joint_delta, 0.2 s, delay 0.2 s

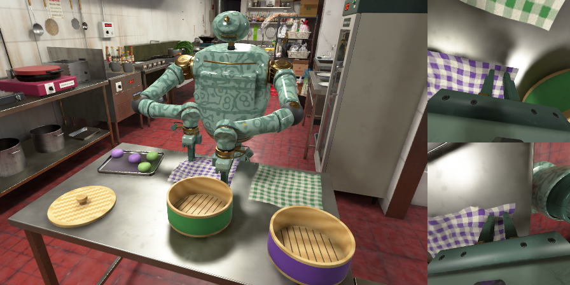R joints 69 30 -80 112 102 -116 24, 408 -92 13, 0 0 -100, -100 -7 0, 20. L joints 79 18 -80 71 103 -105 -2, 567 99 13, 0 0 -100, 100 4 0, 20. Torso joints 275. Base. Camera 1354 280 554, -87 -25 -42, -28 96 1

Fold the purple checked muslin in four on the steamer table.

R499508491512498502541500 L495507508491494503438500 B500500500
